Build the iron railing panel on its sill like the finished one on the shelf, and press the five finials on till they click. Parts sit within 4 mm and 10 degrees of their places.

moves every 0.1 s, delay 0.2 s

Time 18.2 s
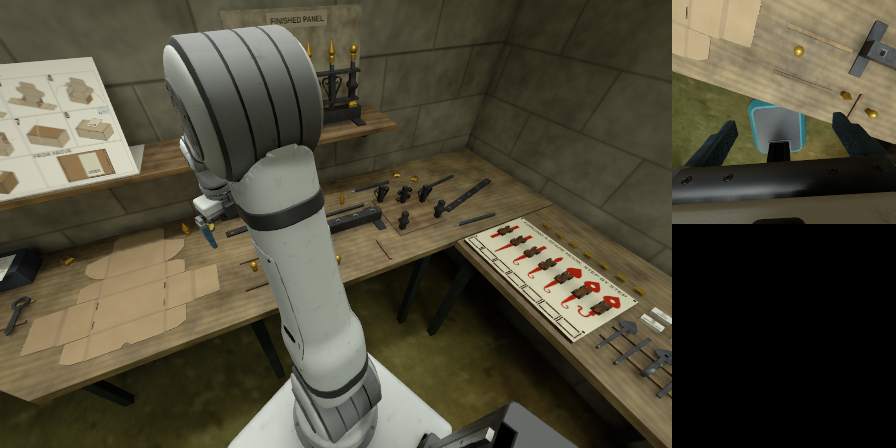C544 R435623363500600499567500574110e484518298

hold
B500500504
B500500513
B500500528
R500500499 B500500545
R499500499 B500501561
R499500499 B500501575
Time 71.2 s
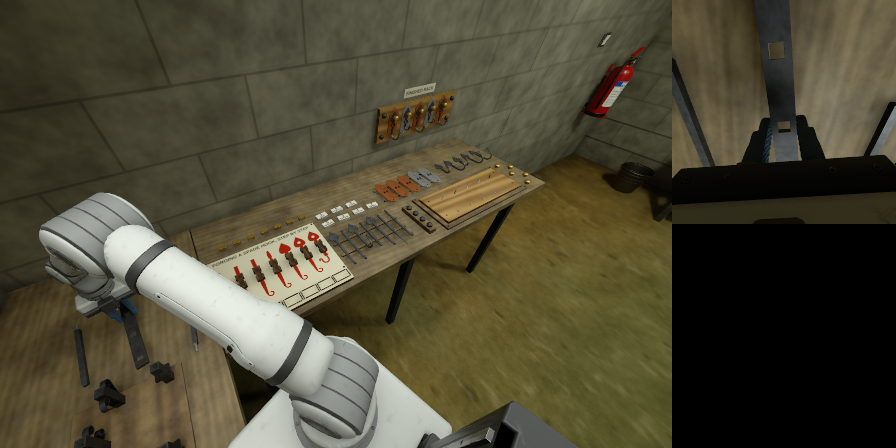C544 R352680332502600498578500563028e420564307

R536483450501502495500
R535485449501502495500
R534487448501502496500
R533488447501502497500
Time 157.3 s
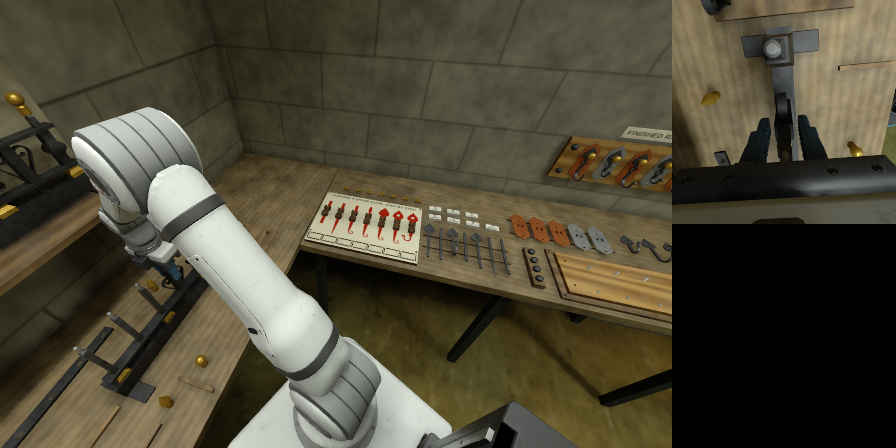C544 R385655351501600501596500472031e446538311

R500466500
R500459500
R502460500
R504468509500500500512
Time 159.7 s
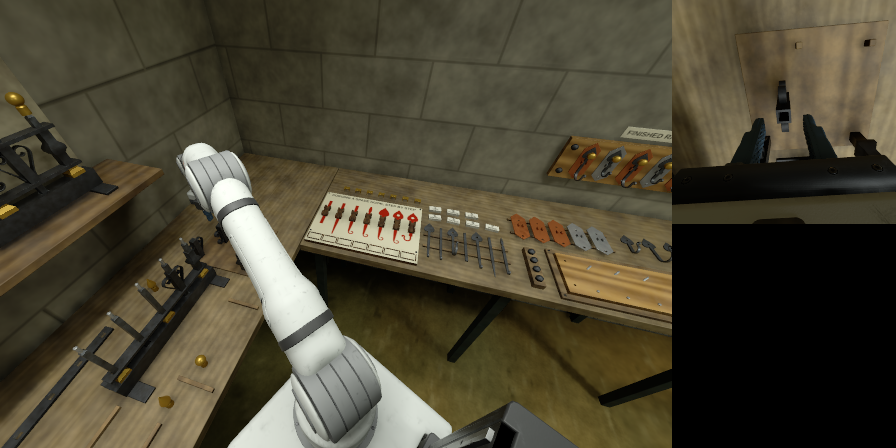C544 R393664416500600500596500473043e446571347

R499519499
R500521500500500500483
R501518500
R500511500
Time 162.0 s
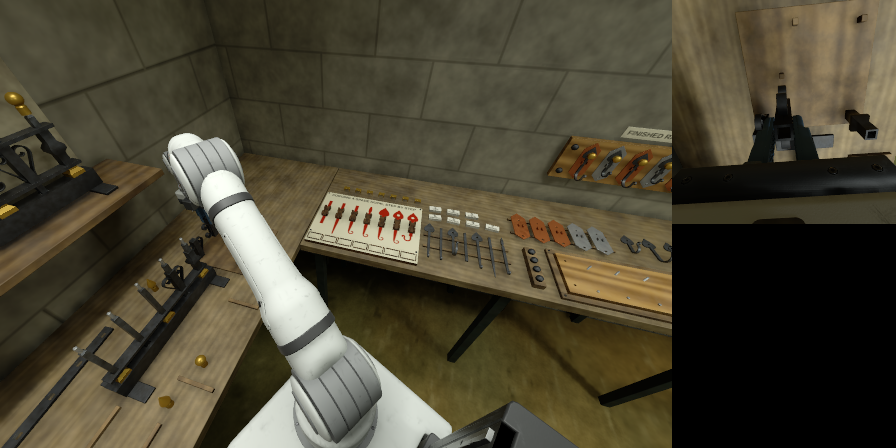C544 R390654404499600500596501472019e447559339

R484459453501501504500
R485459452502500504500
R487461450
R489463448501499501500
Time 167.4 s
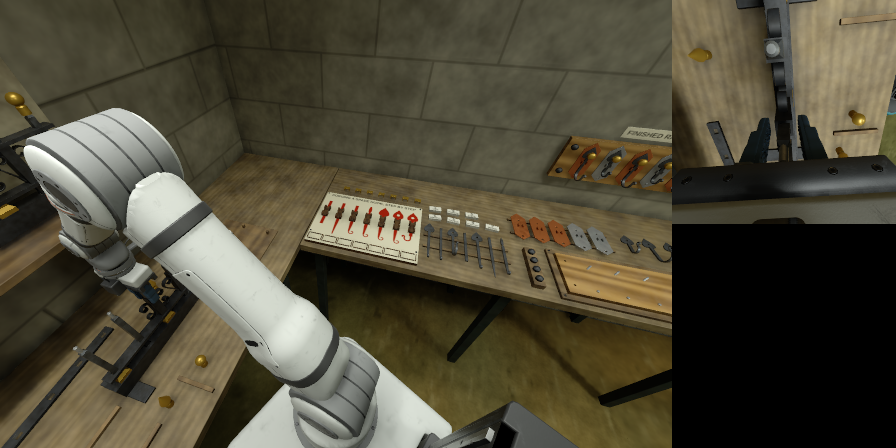C544 R380652332500600500596500472031e446534301

R503466506500500499520
R506476519501499498500
R511485534501497498500
R516491547501496497500
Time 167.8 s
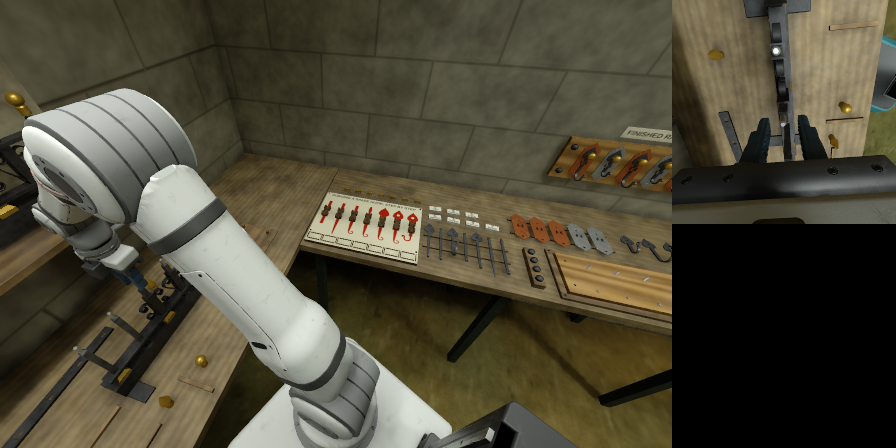C544 R380635333500600500596500472031e453529299

R518495555501496497500
R518500559501496497500
R515506560501497498500
R511513559501498500500
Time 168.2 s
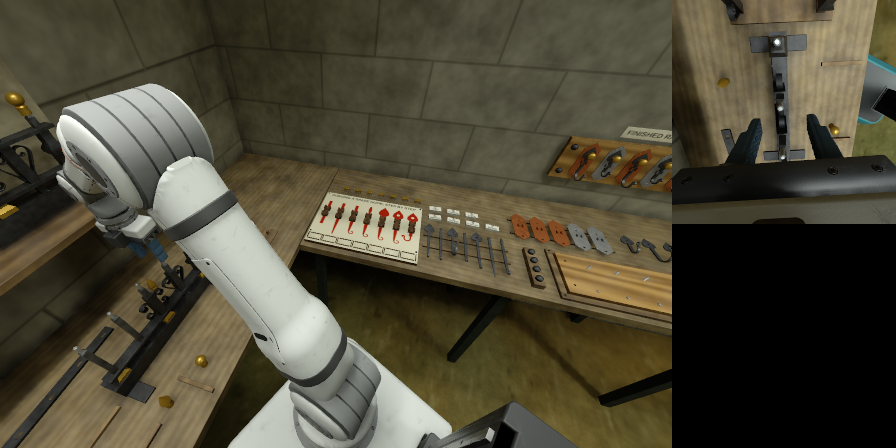C544 R385631349504600501597497476051e454531306

R502523555501499502500
R492534549501502504500
R483541542500504506500
R477543537500505507500
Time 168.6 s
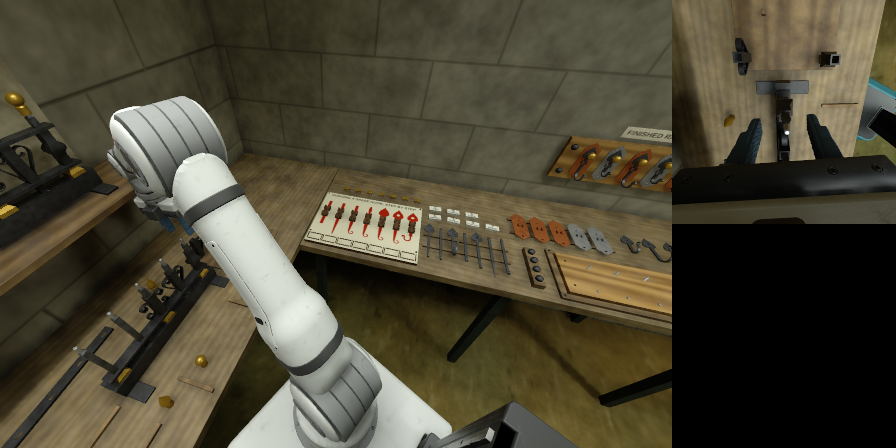C544 R390636377504600502598497480051e451539319

R476541530500504506500
R478536522500503505500
R484528513501502503500
R492520505
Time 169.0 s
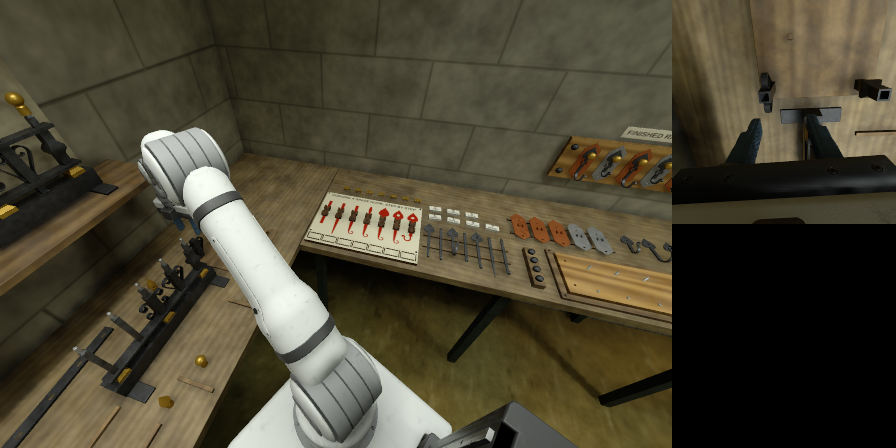C544 R382654393496600501597504474051e444555333

R497511500
R499504499
hold
hold
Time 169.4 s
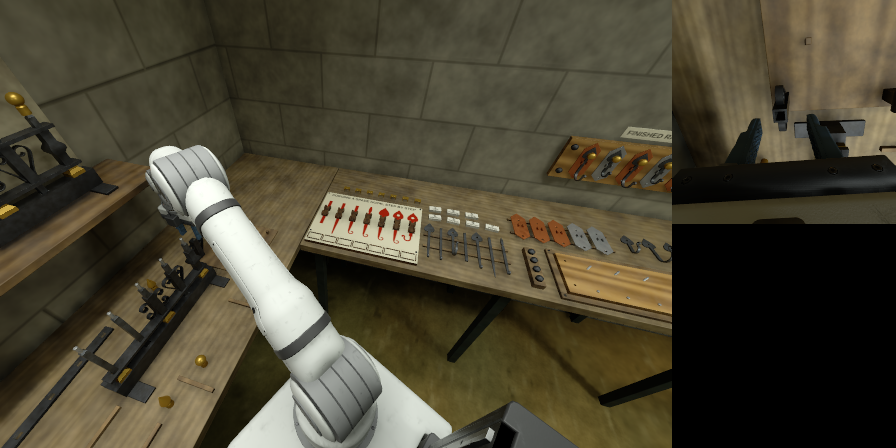C544 R378663397494600502596507473051e441563337

R499506499
R499513500
R499519500
R499521500
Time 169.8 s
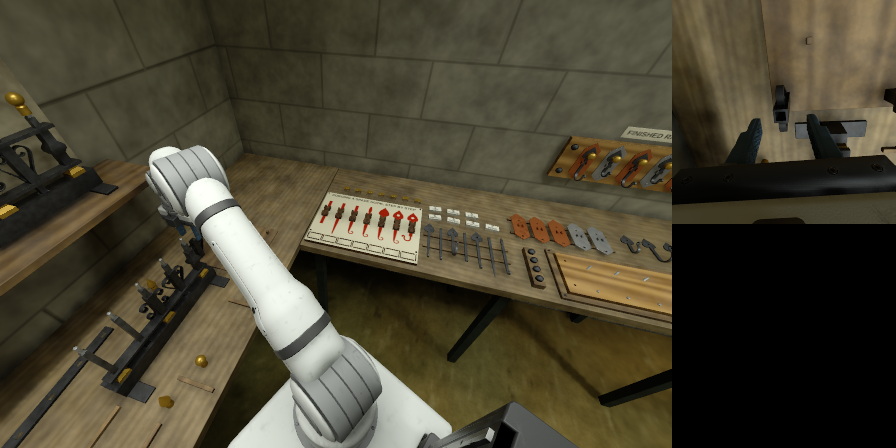C544 R377664397493600502596507473051e440563337

R500518500
R500512500
R500506500
hold
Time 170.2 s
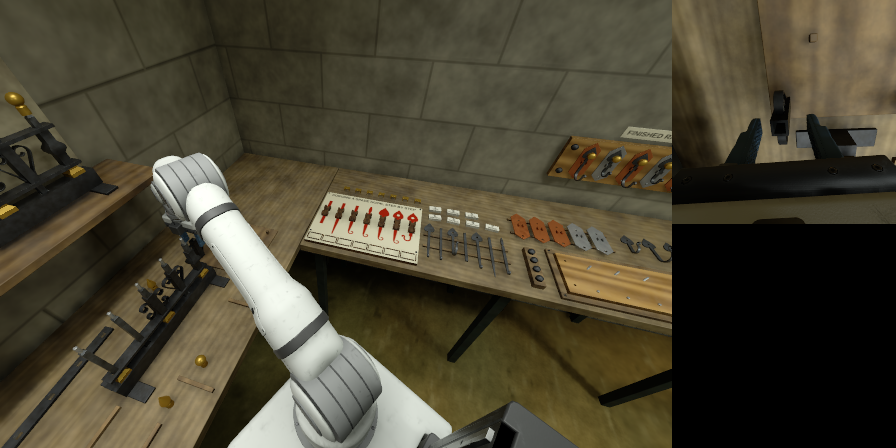C544 R377673396494600502596507473051e439568338

hold
R500499500500501500460
R500500500500501500460
R500500500500500500460
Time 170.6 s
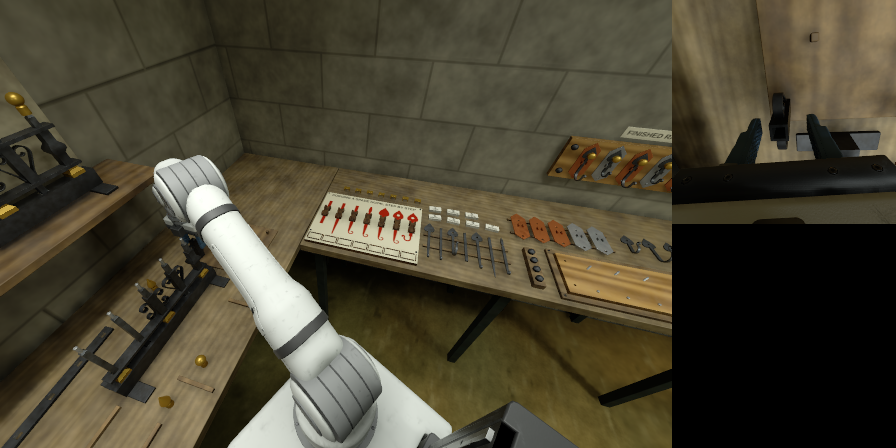C544 R377674397493600502596507472051e438568339

R500500500500499500460
R501499500500500500464
hold
hold
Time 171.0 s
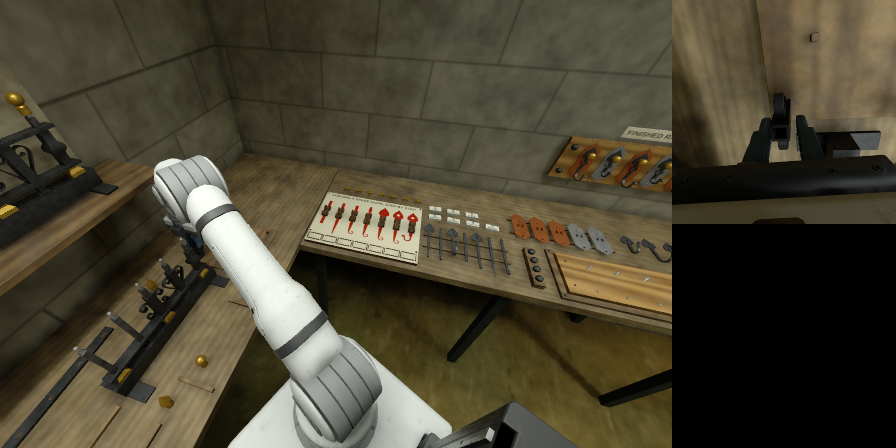C544 R377674397494600502596507472023e438569339

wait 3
R500494500
R500487499
R501479497500500501500
R502473494
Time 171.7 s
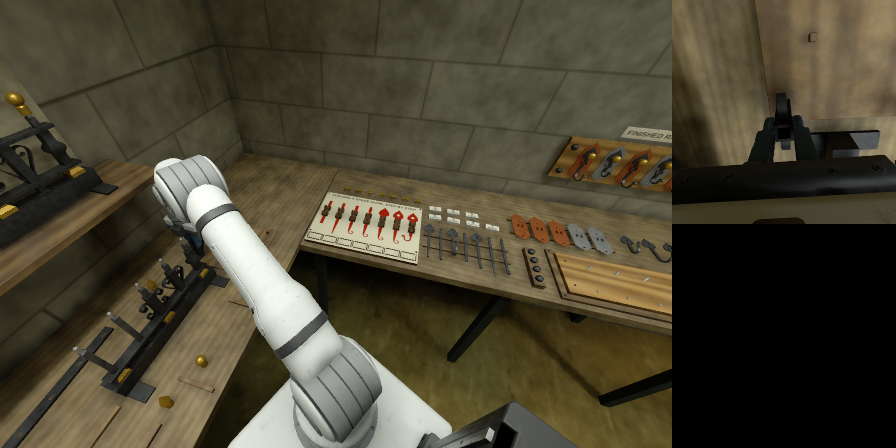C544 R377674397494600502596507472019e438568338

R505467486499501502500
R506463476499501503500
R505459465
R502458457500501501500
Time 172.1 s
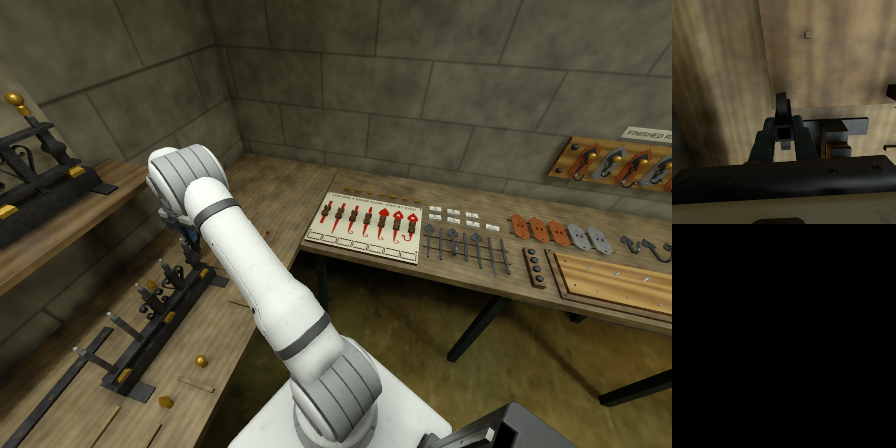C544 R378665395492600502596508472019e442560335

R497459453500500501500
R493460451
R491461450500499500500
R489462450
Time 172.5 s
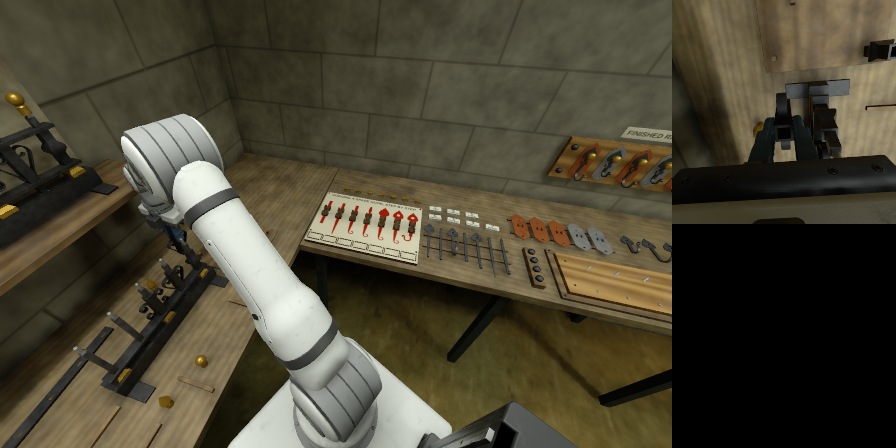C544 R379646377489599502595511471019e448543322

R489464449500499499500
R490465449
R492467448501500499500
R496469446500500498500
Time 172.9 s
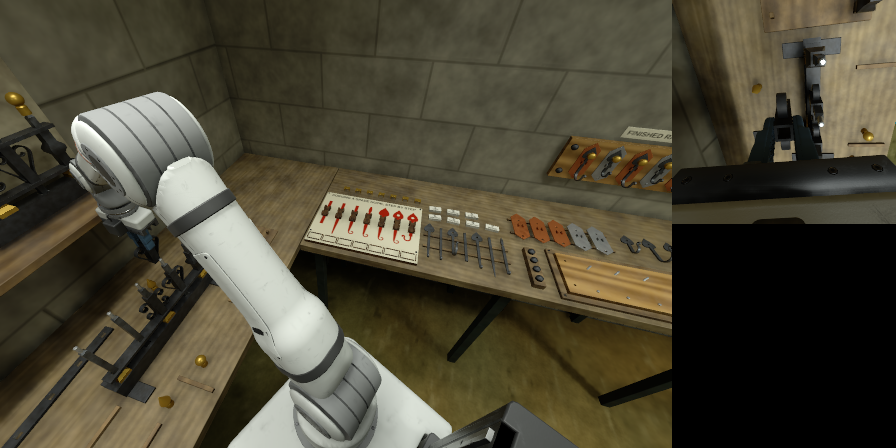C544 R375630355489599502595511472019e452533307

R500474445499500496500
R504481447498500494500
R506492456498500494500
R506500467498500495500
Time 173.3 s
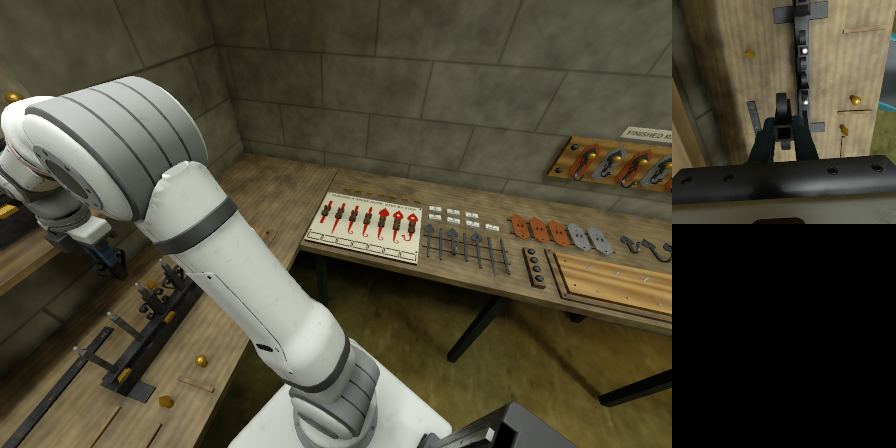C544 R373617332493600503596508472019e457526295

R504505481499500497500
R502508492
R500506498
hold
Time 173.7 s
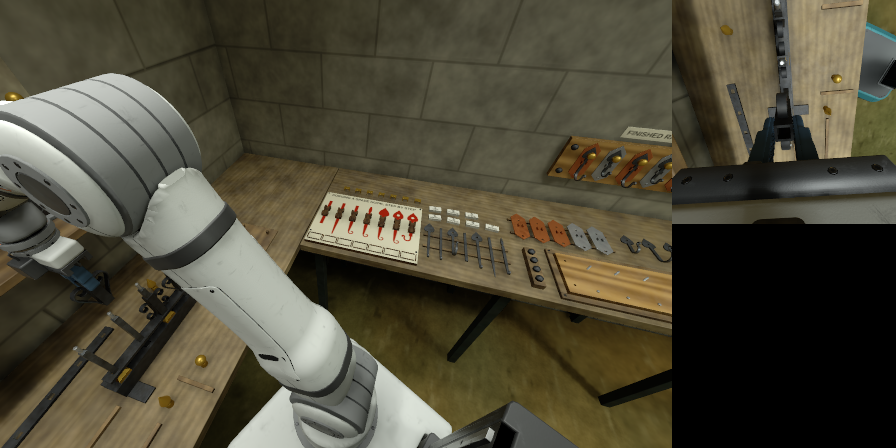C544 R375616317500600501596500472019e459524289

hold
hold
R500500497
R499502494
R499504492
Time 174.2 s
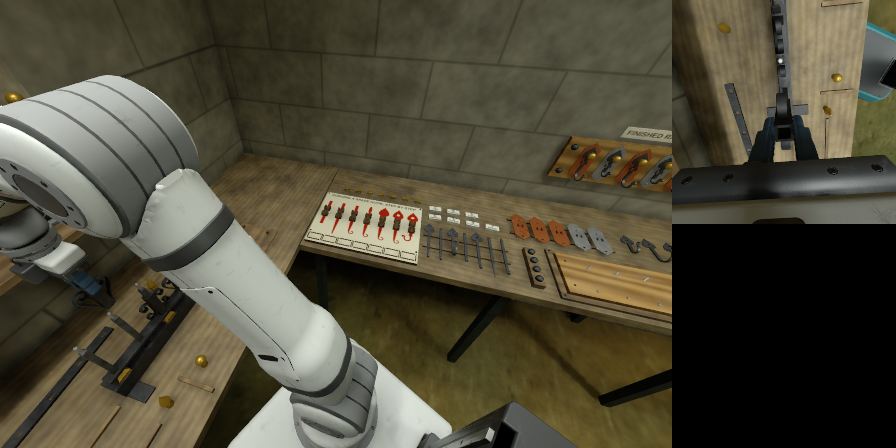C544 R375617317500600501596500472019e458524289

R499505493
R499506496
R499506499
R500507500
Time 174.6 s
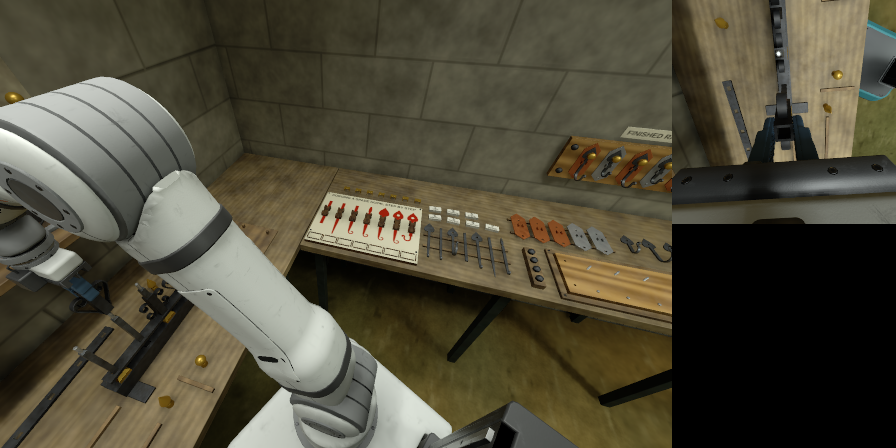C544 R375619314500600501596500472019e457525288

R501508500
R501511500
R500513500
R500514500
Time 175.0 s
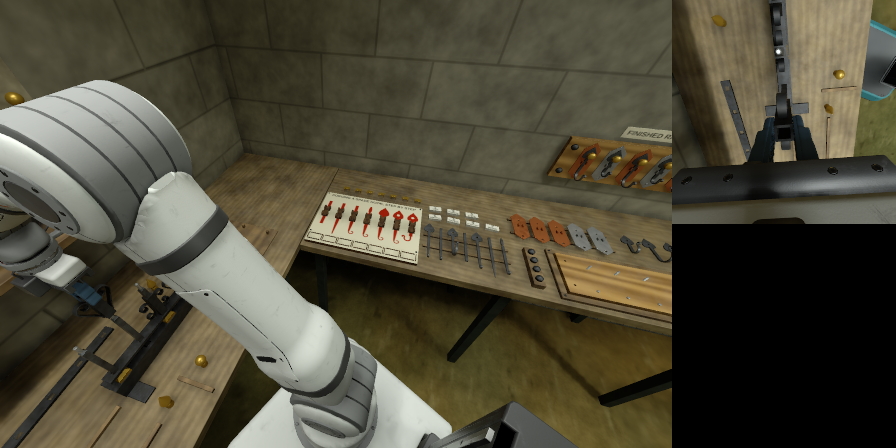C544 R375622314500600501596500472019e456525289

R500514500
R500518500
R500522500
R500525500
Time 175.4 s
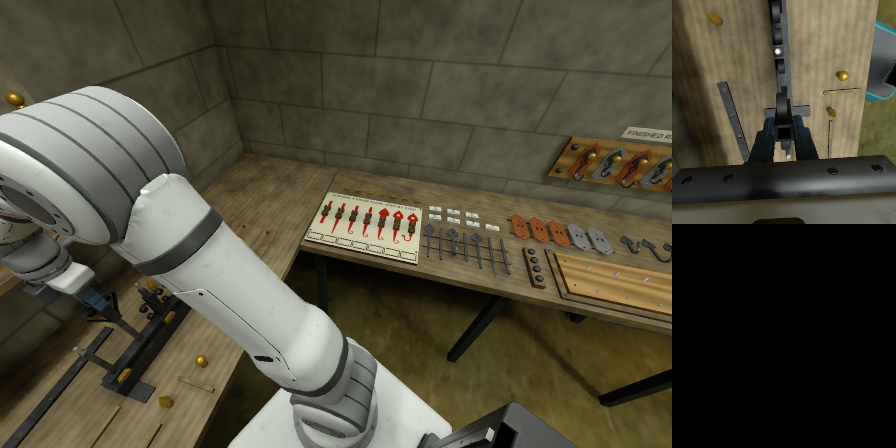C544 R375629314500600501596500472019e454527289

R500525499
R501526499
R501525500
R500523500
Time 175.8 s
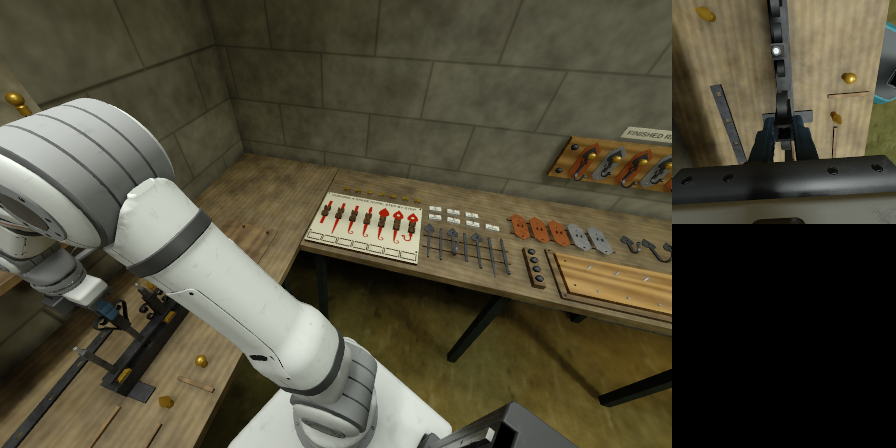C544 R375639313500600501596500472019e449529291

R500522500
R500519499
R500515500
R501510500
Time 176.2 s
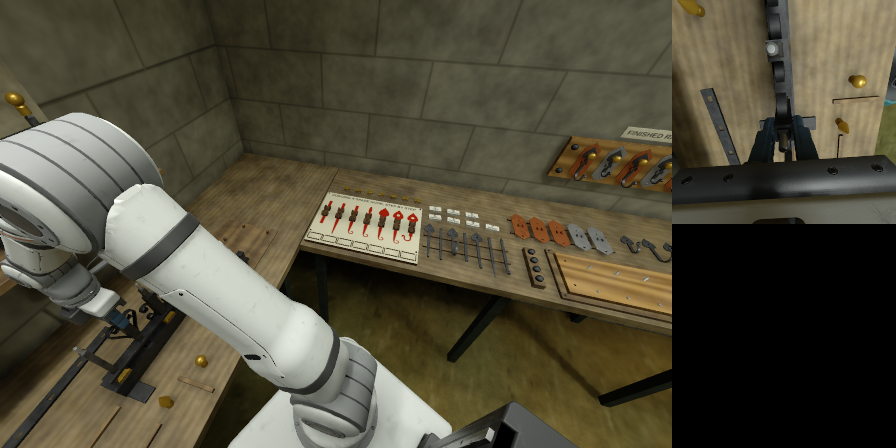C544 R375650313500600501596500472019e445533292

R501507500
hold
hold
R500501500499500500512
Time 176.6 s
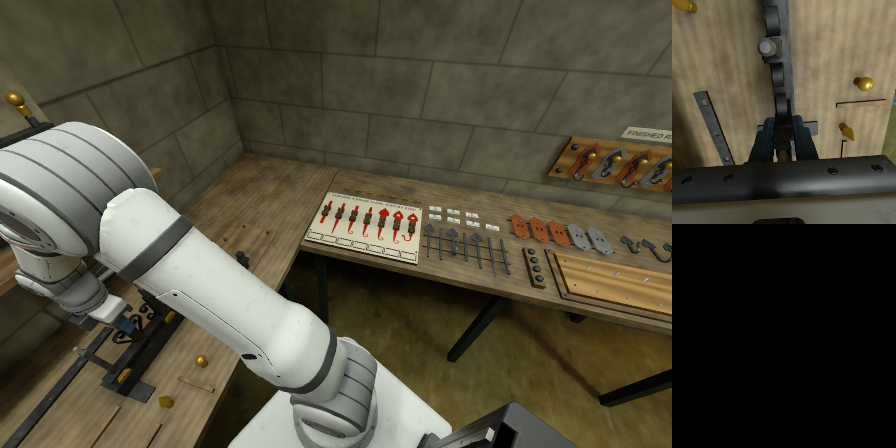C544 R375655313500600501596500472019e442535293

hold
hold
hold
R500498500
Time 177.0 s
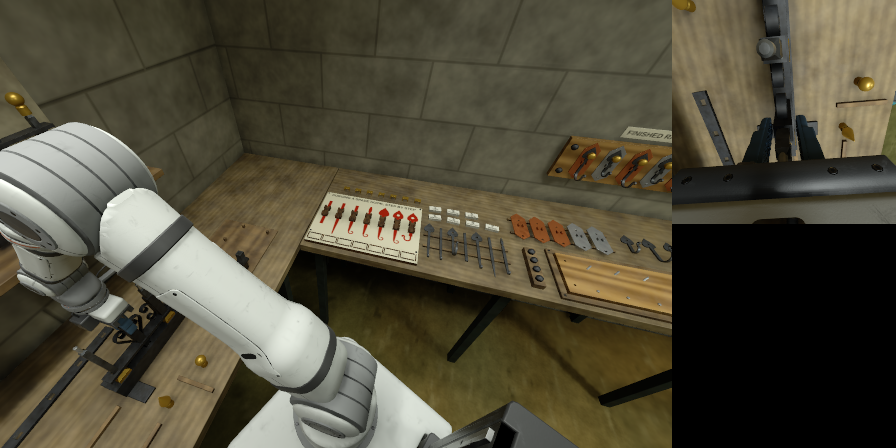C544 R375656313500600500596500472031e442535293

R500494500
R500487500
R501475500
R501465500
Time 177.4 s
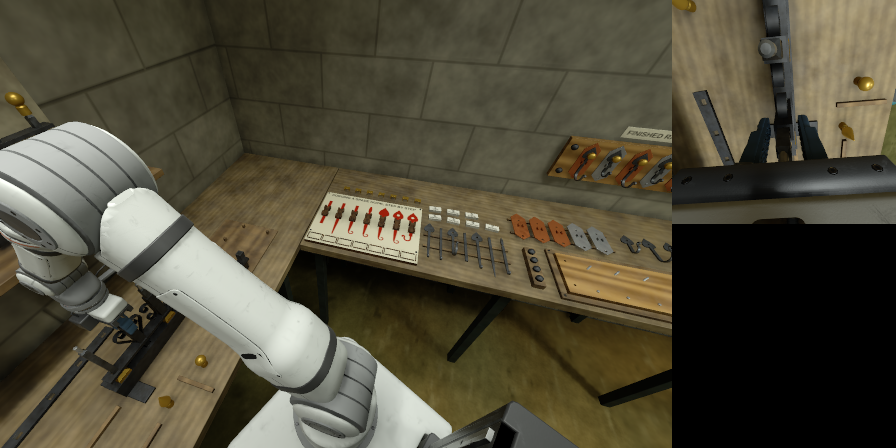C544 R375655313500600500596500472031e442535293

R501460500
R501462501500500500512
R507469508
R515477518
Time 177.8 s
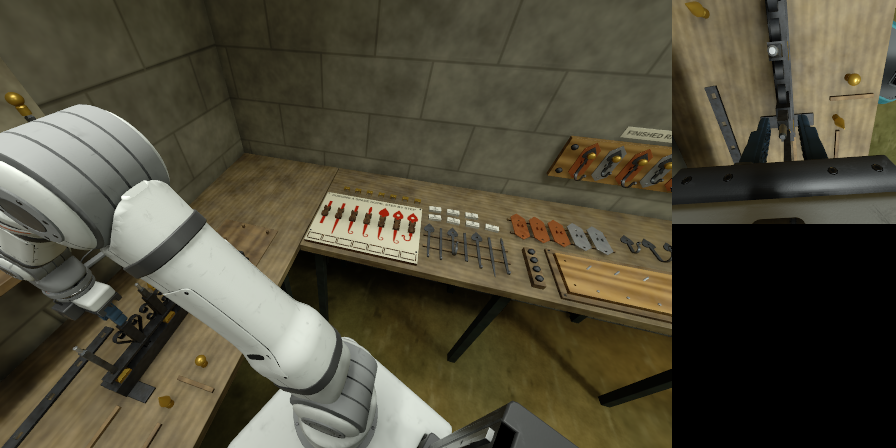C544 R375641314500600500596500472031e449530291

R525486530500501500500
R533492539500501499500
R537499544499501499500
R539506547499501499500
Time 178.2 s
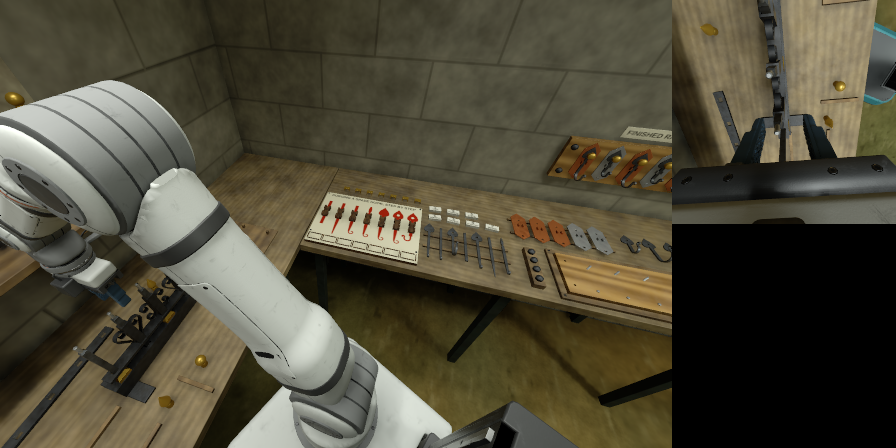C544 R381631321500600500596500471043e457526292

R537514548499501498500
R535519548
R531523548
R529525548
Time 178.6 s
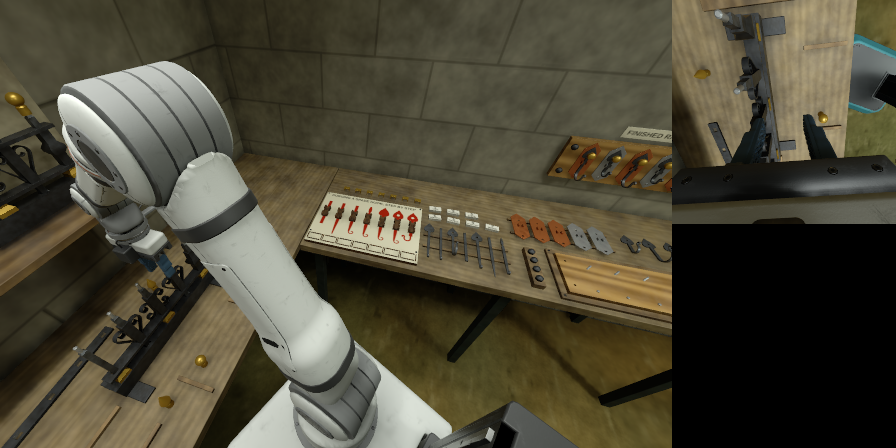C544 R397633341501600498595499470043e463524300

R527527549501499500500
R526529548
R525530546501499501500
R522530543502498501500
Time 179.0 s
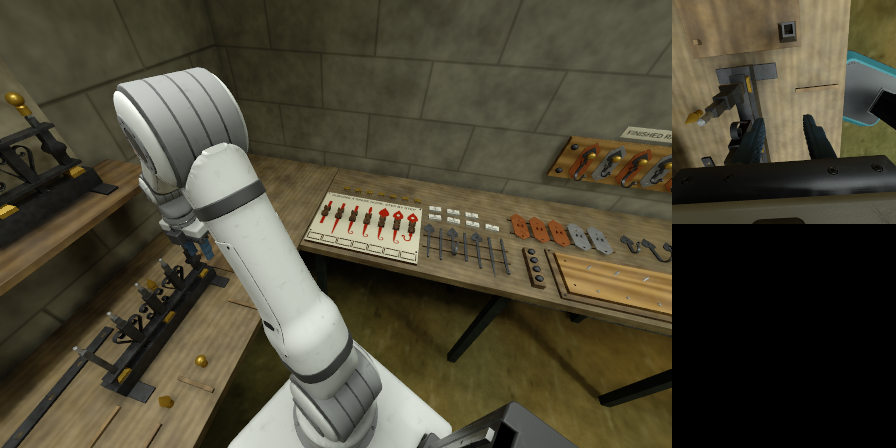C544 R409644362501600498596498470043e463529312

R518529535
R512526524
R506521512501500501500
R502514504
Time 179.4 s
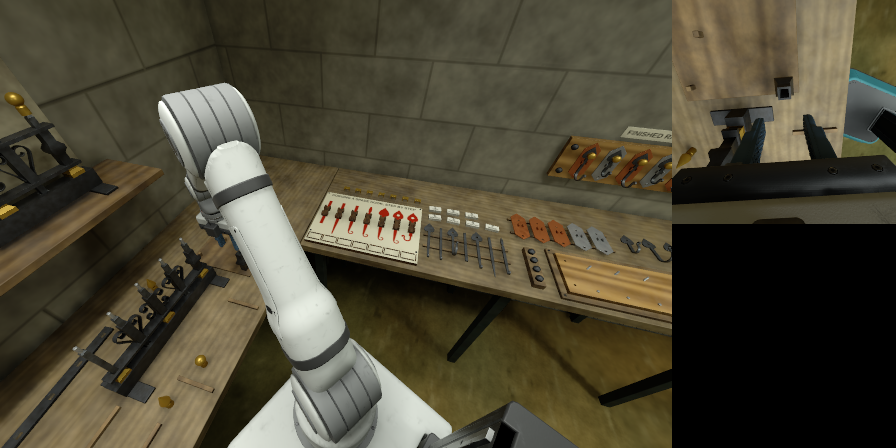C544 R419657380500600499596499473043e462536325

R500507500
R500502500
hold
hold
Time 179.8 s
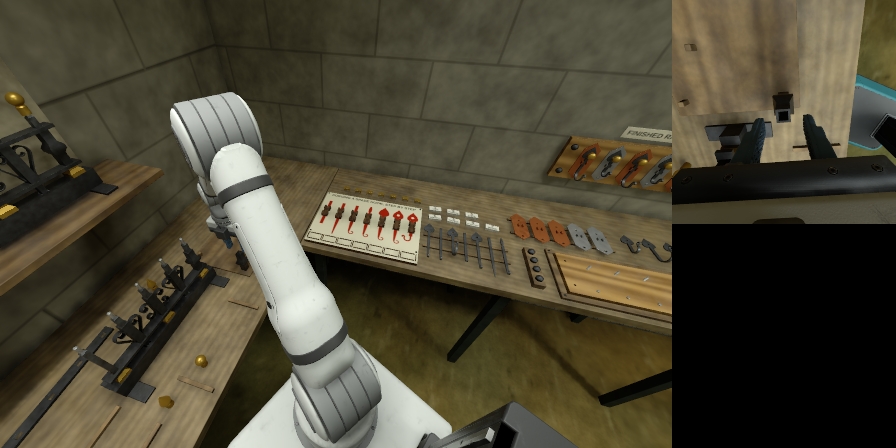C544 R420663383499600500596501473043e461540329

R500506499
R499513499
R499519500
R499520500500501499483
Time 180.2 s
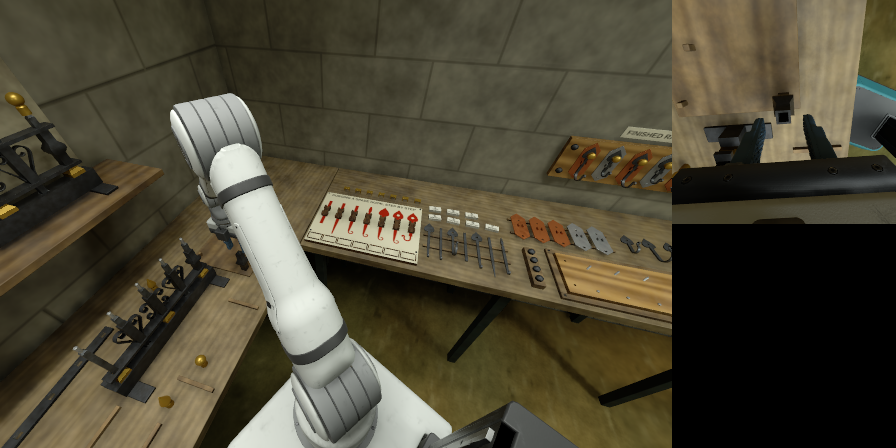C544 R420665383499600500596501473043e461540330

R500517500
R500512500500500500500
R501506500
hold
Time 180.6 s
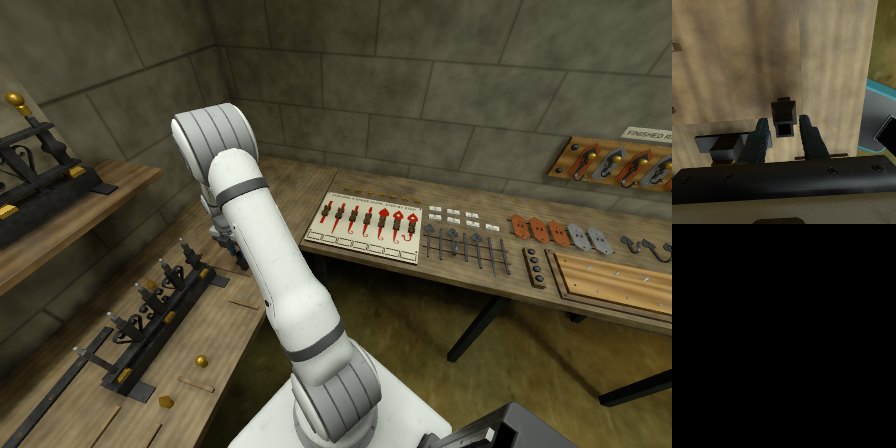C544 R420673383500600500596500472030e458544333

hold
R500499500500500500474
hold
R500500500
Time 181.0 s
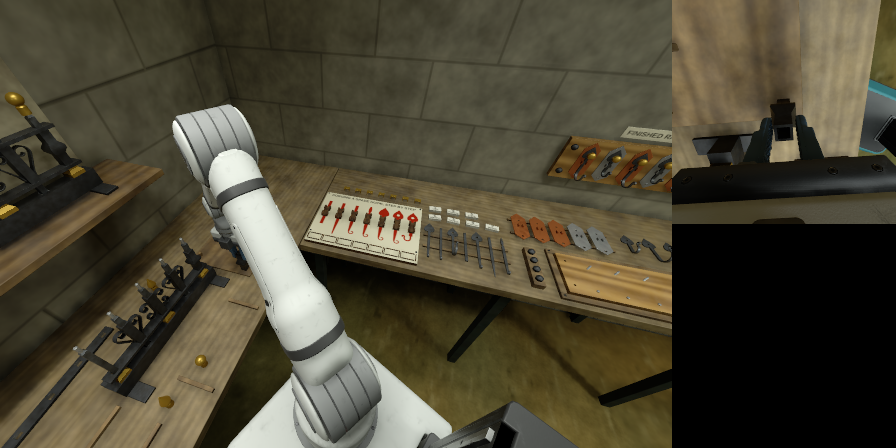C544 R420674383500600500596500472022e458545334

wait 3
R500494500
R500487499
R499479497500499500500
R497474493499497500500
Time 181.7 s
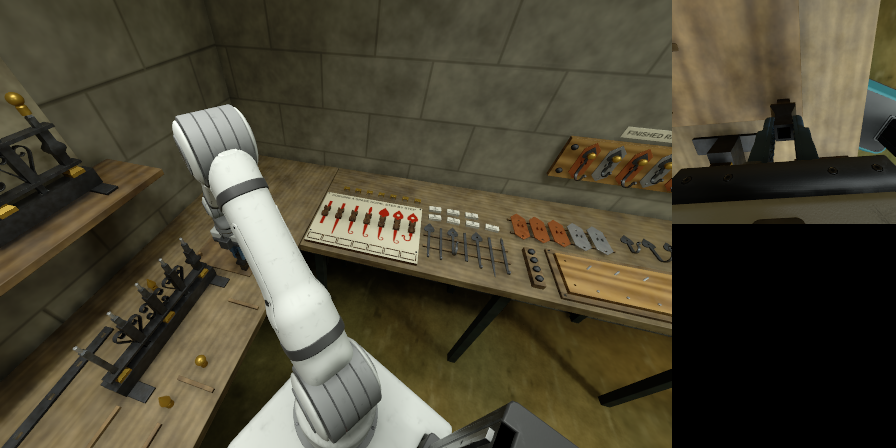C544 R420673383500600500596500472019e458545333

R491470484499492499500
R486469473498487498500
R480467462498481498500
R476465455498477498500
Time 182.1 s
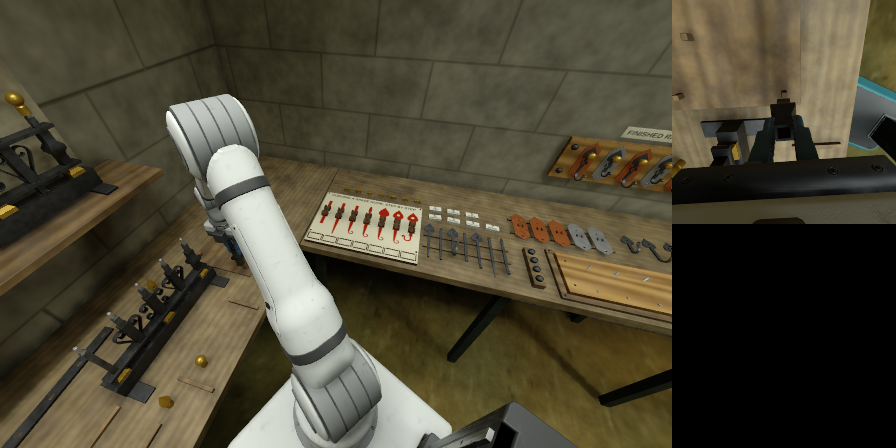C544 R418663380501600499597499477019e460539327

R475465451497476498500
R475467450497476498500
R474468450497475499500
R474467449497474499500
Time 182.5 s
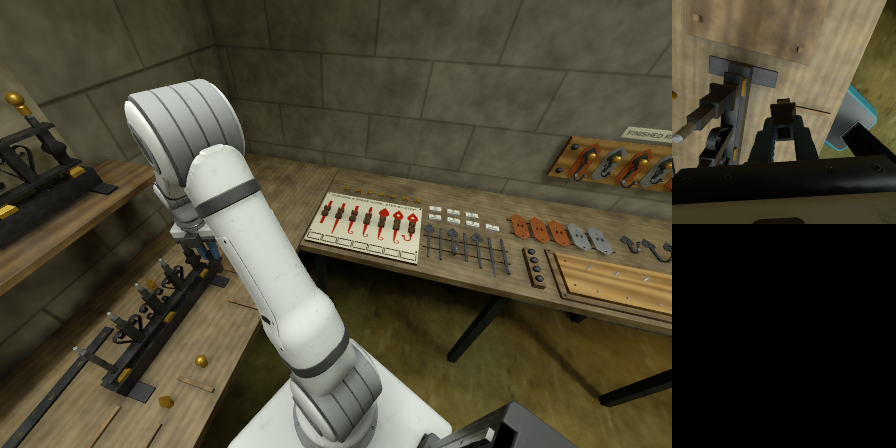C544 R409649361505600497600496509019e460531314

R474467449497475499500
R474468450498475500500
R474469450498474501500
R473469449498474501500
